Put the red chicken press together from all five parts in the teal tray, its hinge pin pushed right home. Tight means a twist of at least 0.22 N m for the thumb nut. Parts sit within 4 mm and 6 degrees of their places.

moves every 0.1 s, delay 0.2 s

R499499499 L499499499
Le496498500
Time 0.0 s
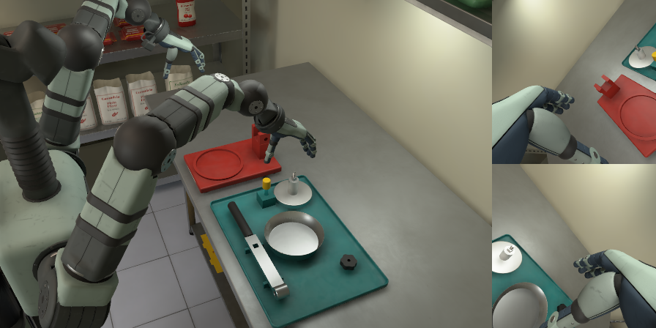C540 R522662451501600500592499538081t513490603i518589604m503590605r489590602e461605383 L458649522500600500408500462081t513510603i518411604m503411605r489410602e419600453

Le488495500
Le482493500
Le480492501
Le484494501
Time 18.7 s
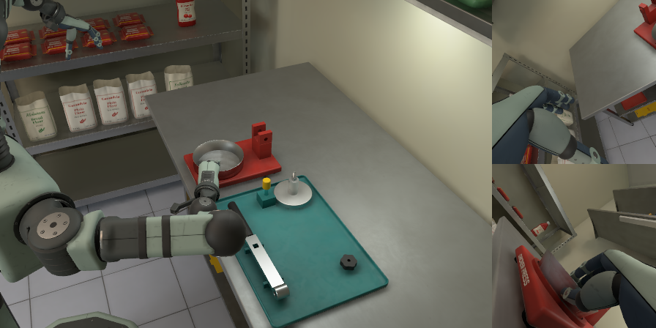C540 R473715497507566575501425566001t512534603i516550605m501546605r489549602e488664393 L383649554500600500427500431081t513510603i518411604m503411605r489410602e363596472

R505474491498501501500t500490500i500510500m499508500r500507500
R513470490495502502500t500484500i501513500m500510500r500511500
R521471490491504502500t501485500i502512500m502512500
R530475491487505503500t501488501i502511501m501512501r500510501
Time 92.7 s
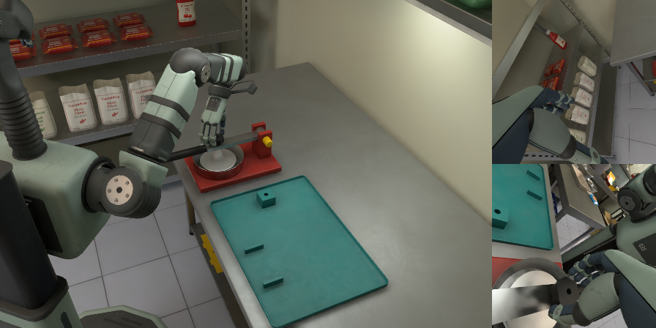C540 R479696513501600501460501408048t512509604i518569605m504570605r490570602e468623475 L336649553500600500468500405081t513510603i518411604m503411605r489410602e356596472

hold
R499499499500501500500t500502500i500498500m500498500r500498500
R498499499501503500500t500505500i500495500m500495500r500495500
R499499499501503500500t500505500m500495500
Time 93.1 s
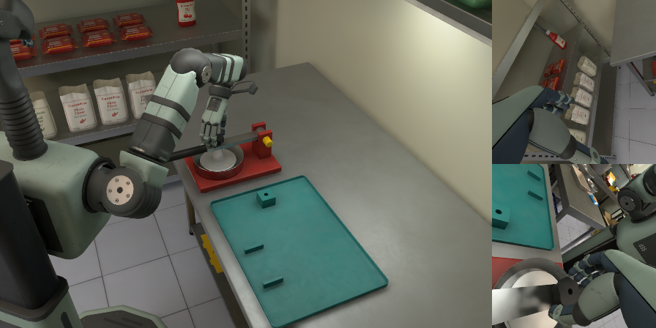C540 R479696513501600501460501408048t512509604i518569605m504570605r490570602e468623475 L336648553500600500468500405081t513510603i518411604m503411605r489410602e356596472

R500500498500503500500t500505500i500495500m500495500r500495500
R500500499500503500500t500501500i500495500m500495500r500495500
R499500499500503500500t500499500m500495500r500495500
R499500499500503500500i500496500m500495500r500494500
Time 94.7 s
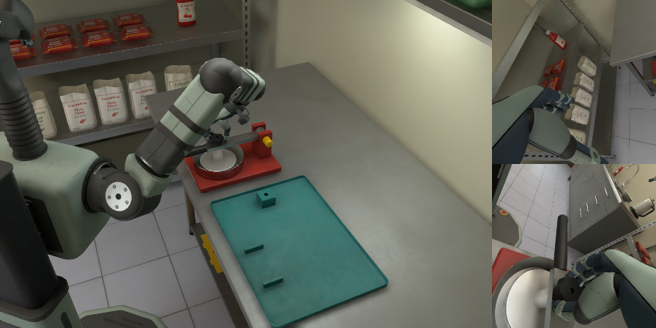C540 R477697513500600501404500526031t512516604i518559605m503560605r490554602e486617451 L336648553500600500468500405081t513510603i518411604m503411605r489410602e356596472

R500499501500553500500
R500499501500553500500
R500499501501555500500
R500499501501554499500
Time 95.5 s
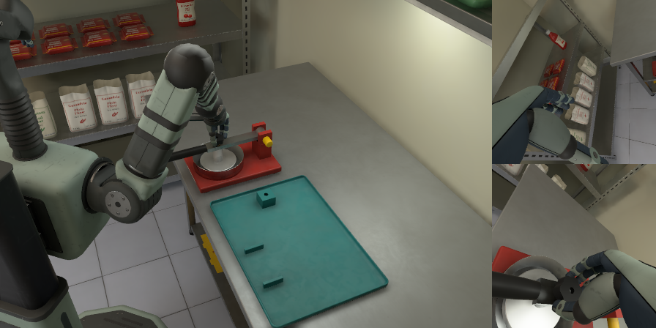C540 R477698514500600501536499593031t512516604i518559605m503560605r490554602e467601440 L336648553500600500468500405081t513510603i518411604m503411605r489410602e356596472

R501500500501554500500
R501500500501554501500
R501500499501554501500
R501500499501554500500
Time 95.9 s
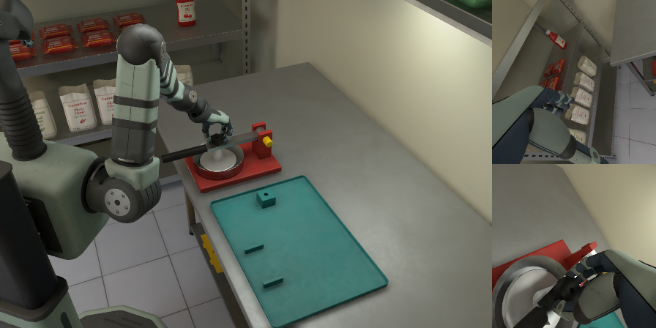C540 R478698514500600501591500541031t512516604i518559605m503560606r490554602e446601456 L336649553500600500468500405081t513510603i518411604m503411605r489410602e356596472

R501500498501554500500
R501500498501555501500
R501500497500554501500
R500500497500554501500
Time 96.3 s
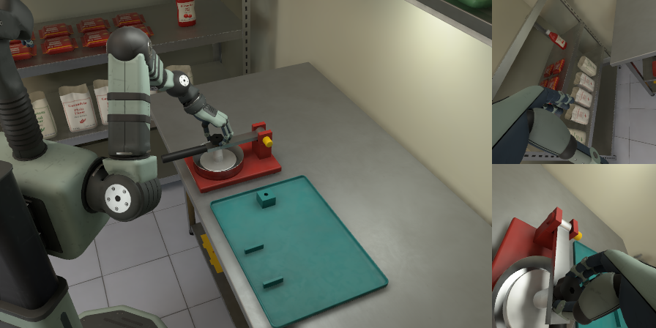C540 R479698514500600502593500463031t512516604i518559605m503560606r490554602e440609470 L336649553500600500468500405081t513510603i518411604m503411605r489410602e356596472

R500500497500552500500t504520495m501490497
R499500497500542500500
R499500498500531501500
R499500499500517501500
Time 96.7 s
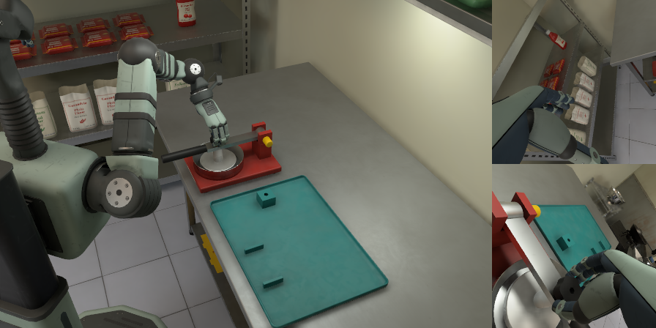C540 R479698514501600501546501411031t513516604i518559605m504560606r490554602e441621481 L336649554500600500468500405081t513510603i518411604m503411605r489410602e356596472

hold
R500500499
hold
Rt500515497i499491498m500493498
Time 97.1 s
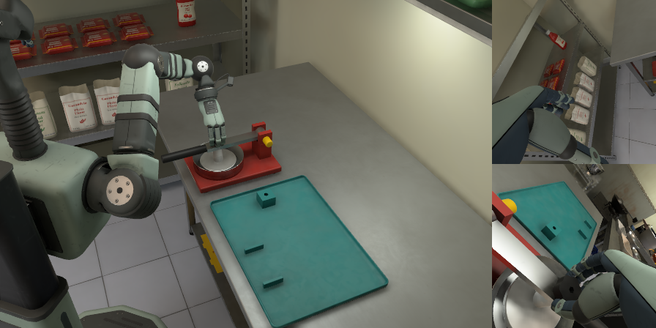C540 R479698514500600501531501405031t514516604i518559605m504560606r490554602e441624484 L336648553500600500468500405081t513510603i518411604m503411605r489410602e356596472

R500498499501498500500t500505499i500497499m500497499
R500496499501497500500t500499500i500501500m500501500
R500496499500497500500r500501500
R499496499500496500500t500499500r500502500
R499498499500490500500i500501500m500501500r500502500
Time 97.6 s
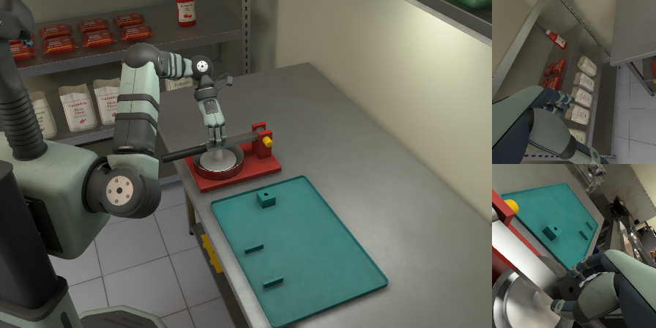C540 R479697514500600501534501406034t514515604i519561605m503562606r490554602e441623483 L336649553500600500468500405081t513510603i518411604m503411605r489410602e356596472

R500499499500481500500t500497500i500502500m500503500r500504500
R500499499500466499500t500494500i500507500m500508499r500508500
R500499500500453499500t499494500i499507500r500510500
R499499500500446500500t499497500r500510500
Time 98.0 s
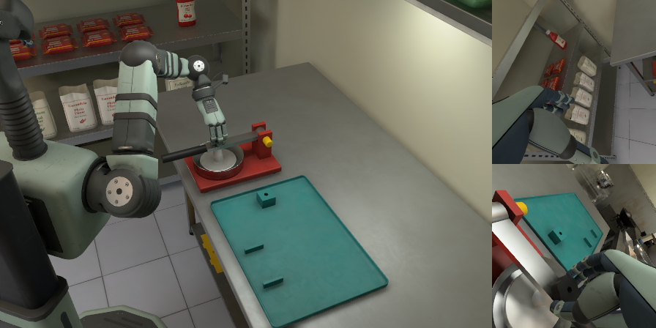C540 R479696514500600501548501412037t514513604i519563605m503563606r490556602e441620481 L336649553500600500468500405081t513510603i518411604m503411605r489410602e356596472

R499499500500445500500m500501500r500508500
R499499500500445500500
R499499500500446500500
R499499500500445500500
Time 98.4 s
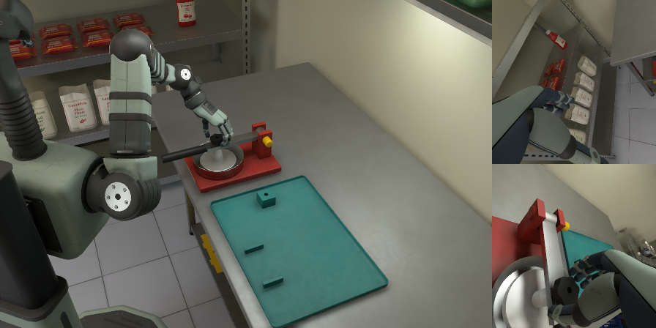C540 R479697514500600501597500477049t513508604i518570605m503570605r490569603e440606465 L336648553500600500468500405081t513510603i518411604m503411605r489410602e356596472

R499499500500444499500
R499499499501444500500
R500499499500445500500
R500499499500445500500
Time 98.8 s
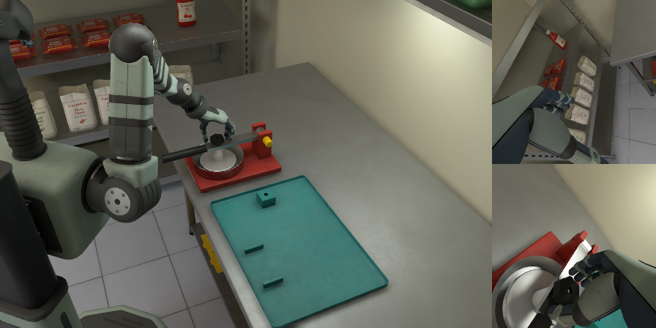C540 R478697514500600500589500546049t513508604i518570605m503570605r490570603e446600454 L336649553500600500468500405081t513510603i518411604m503411605r489410602e356596472

R500500498500445499500
R500500498500444499500
R500499498500444500500
R500499498499444500500
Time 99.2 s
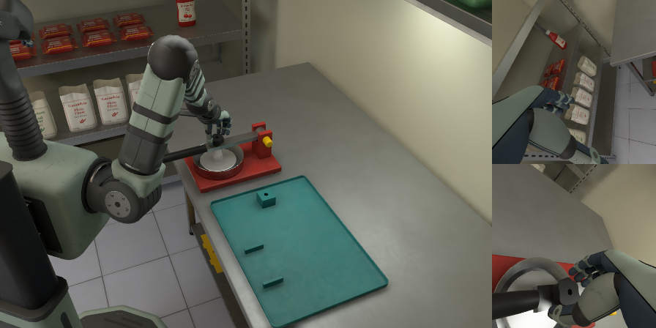C540 R477697514500600501520499598049t513508604i518570605m503570605r490570603e474603436 L336648553500600500468500405081t513510603i518411604m503411605r489410602e356596472

R500500498499444499500
R500500498500445499500
R500500498500444500500
R500500497499444500500
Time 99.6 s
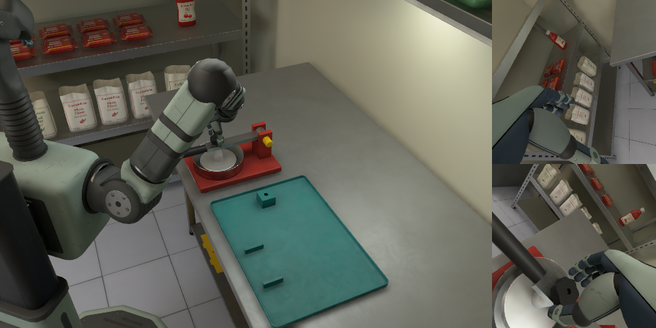C540 R477696514500600501451500587049t513509604i518570605m503570605r490570603e484609435 L337648553500600500468500405081t513510603i518411604m503411605r489410602e356596472

R500500497499444500500
R499499498499444500500
R500499498499445500500
R500500498500445500500
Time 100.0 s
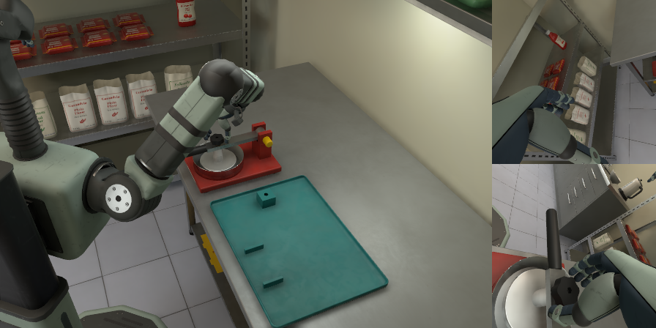C540 R478696513501600501403500524049t513509604i518570605m503570605r490570603e486616448 L336648553500600500468500405081t513510603i518411604m503411605r489410602e356596472

R500500498500446500500
R499499499499456500500
R500499499499468500500
R500500498500483500500
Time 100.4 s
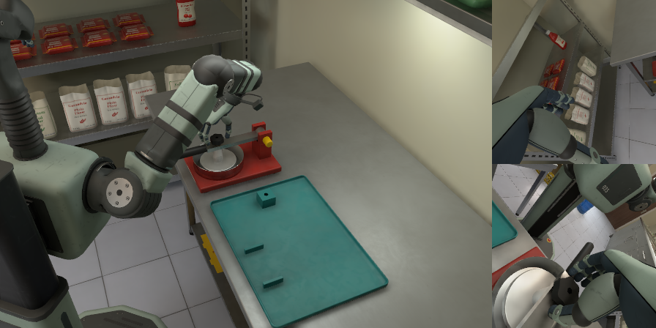C540 R478696513500600502420501440049t513509604i518570605m503570605r490570603e478622468 L336648553500600500468500405081t513510603i518411604m503411605r489410602e356596472

hold
hold
R500499499500500499500
hold
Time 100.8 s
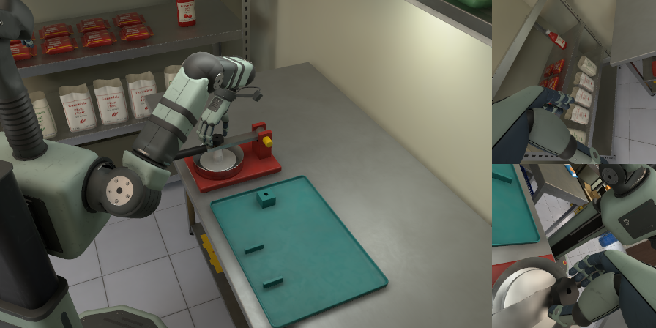C540 R479696513500600502435501424049t513509604i518570605m503570605r490570603e475623470 L336648553500600500468500405081t513510603i518411604m503411605r489410602e356596472

R499499499500500500500
Rt500503500i500498500m500498500r500498500
R499500499500502500500t500506500i500495500m500495500r500495500
R500501499499503500500
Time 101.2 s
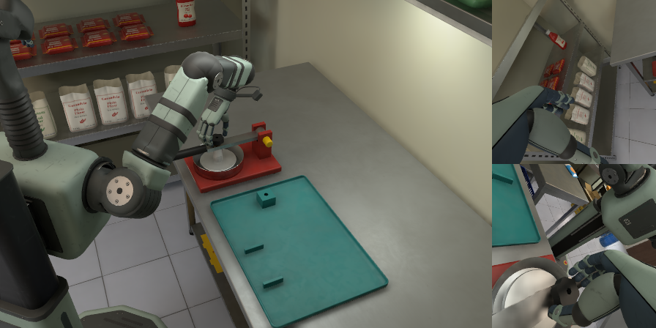C540 R479696513500600501435501424049t513509604i518570605m503570605r490570603e475623471 L336649553500600500468500405081t513510603i518411604m503411605r489410602e356596472

R500500499499503500500t500505500i500495500m500495500r500495500
R499500499500503500500t500504500i500495500m500495500r500494500
R499499499501503500500t500499500i500495500m500495500r500494500
R499499499500503500500i500495500m500495500r500494500
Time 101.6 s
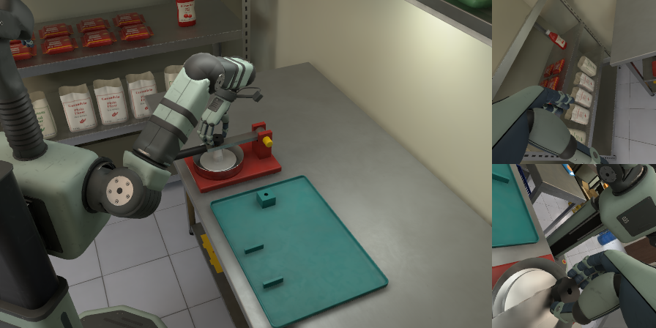C540 R479697513500600500433500426039t513513604i518565605m503565605r490565603e476623470 L336648553500600500468500405081t513510603i518411604m503411605r489410602e356596472

R499500499500503500500i500495500m500498500r500494500
R499501499500504500500t500506499i500497499
R500503499500510500500t501519497i500491498m500496499
R499503500500519500500t502530492i499485495m500492497
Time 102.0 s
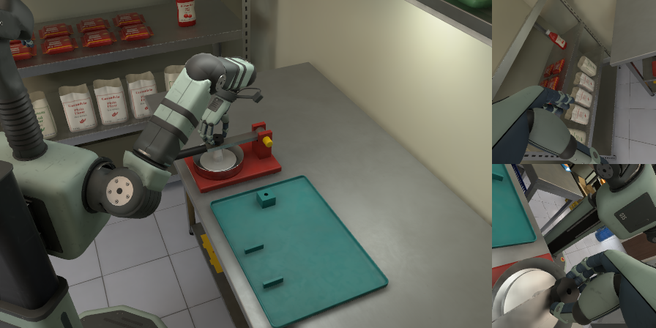C540 R478697513500600501429501430035t513512604i518559606m504560605r490557603e477623469 L336648553500600500468500405081t513510603i518411604m503411605r489410602e356596472

R499503499501533500500t503532490i499483494m500490496
R498502499501545500500t503532489i499481494m500489496r500499500
R498502499500552500500r500498500e520489463
R498502500500553500500
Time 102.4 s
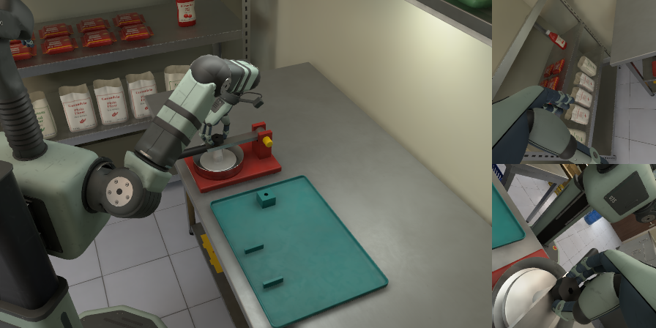C540 R478697513500600501409501458031t512516604i518558605m503560605r490555603e483621461 L336648553500600500468500405081t513510603i518411604m503411605r489410602e356596472

R498502500500553500500m501489497
R498502501500553500500
R498502501500554500500
R499502501500553500500
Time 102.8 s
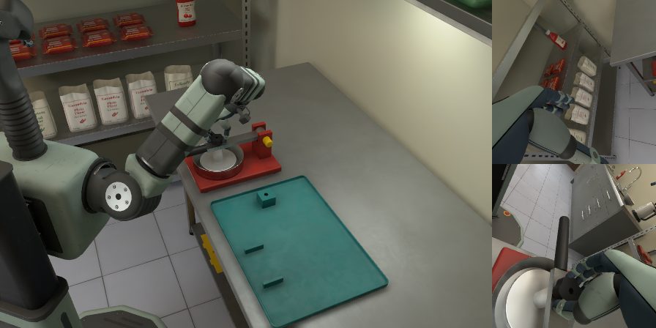C540 R477697513500600501406500533030t512516604i518558605m503560605r490553603e488615445 L336648553500600500468500405081t513510603i518411604m503411605r489410602e356596472

R499502501500553500500
R500502501500553500500
R500502501500553499500
R500502501500553499500
